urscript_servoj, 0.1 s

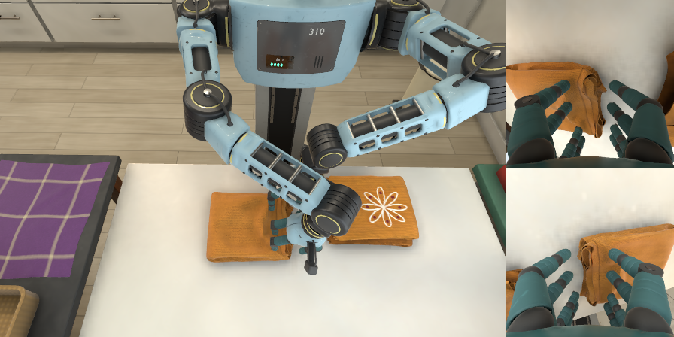R joints 89 -3 -97 53 -91 99 -33, 516 -17 46, -9 -27 -96, -1 -96 27, 51, tips 19 -33 131, 19 34 131, -19 34 131, -19 -34 131. L joints 107 22 -115 108 -84 51 166, 420 -21 45, 9 -28 -96, 12 96 -27, 53, tips 19 35 131, 19 -35 131, -19 -35 131, -19 35 131. Torso joints 595. Base. Camera 770 -92 749, -54 -2 -84, -2 100 -1
servoj([1.5464, -0.0568, -1.7004, 0.9264, -1.5909, 1.7321, -0.5692]) # right
rq_move(139) # right
set_thumb([0.019, -0.033, 0.131]) # right
set_index([0.019, 0.034, 0.131]) # right
set_middle([-0.019, 0.034, 0.131]) # right
set_ring([-0.019, -0.034, 0.131]) # right
servoj([1.8599, 0.3876, -2.0051, 1.8933, -1.4627, 0.8972, 2.9044]) # left
rq_move(133) # left
set_thumb([0.019, 0.035, 0.131]) # left
set_index([0.019, -0.035, 0.131]) # left
set_middle([-0.019, -0.035, 0.131]) # left
set_ring([-0.019, 0.035, 0.131]) # left
set_torso([0.595])
set_base([0.000, 0.000, 0.0000])

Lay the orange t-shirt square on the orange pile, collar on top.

servoj([1.5189, -0.0876, -1.7285, 0.8861, -1.6111, 1.7197, -0.5776]) # right
rq_move(138) # right
servoj([1.8229, 0.4086, -2.0287, 1.9023, -1.5090, 0.8356, 2.9205]) # left
rq_move(132) # left
set_base([0.000, 0.000, -0.0001])
